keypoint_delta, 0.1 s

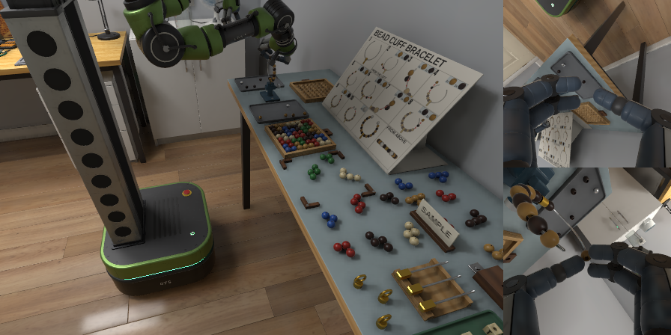R 69 357 1081, -30 59 75, -86 -51 6, 3, tips 0 -11 129, 12 10 131, -12 7 130. L -73 346 1361, 13 87 -48, 52 35 77, 13, tips 0 15 130, 12 -15 131, -12 -14 131. Base. Camera 1308, 0 63 77, 100 0 0

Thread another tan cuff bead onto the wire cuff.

R499504504495497501503502500t500500500i500498500m500500500 L500500500498499496503502503t500500500i500500500m500500500 B500500500
